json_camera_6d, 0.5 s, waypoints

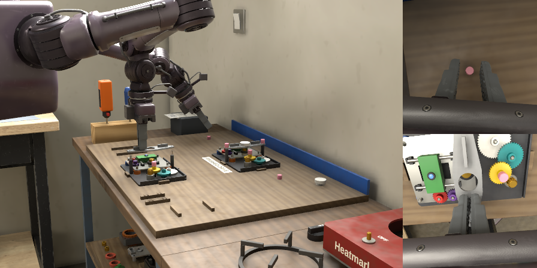R -164 29 1496, 0 97 23, 38 22 -90, 3. L 21 -35 1891, 57 78 26, 14 23 -96, 25. Base. Camera 487, -1 -97 -24
{"right": {"position": [-0.164, 0.029, 1.496], "rotation": [0.925, -0.092, 0.369, 0.380, 0.215, -0.900], "gripper": 0.003}, "left": {"position": [0.021, -0.035, 1.891], "rotation": [0.809, -0.587, -0.025, 0.136, 0.229, -0.964], "gripper": 0.025}, "base": [0.000, 0.000, 0.000]}

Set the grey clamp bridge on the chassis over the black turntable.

{"right": {"position": [-0.163, 0.033, 1.497], "rotation": [0.925, -0.093, 0.368, 0.379, 0.214, -0.900], "gripper": 0.000}, "left": {"position": [0.021, -0.035, 1.890], "rotation": [0.809, -0.588, -0.026, 0.136, 0.230, -0.964], "gripper": 0.025}, "base": [0.000, 0.000, 0.000]}
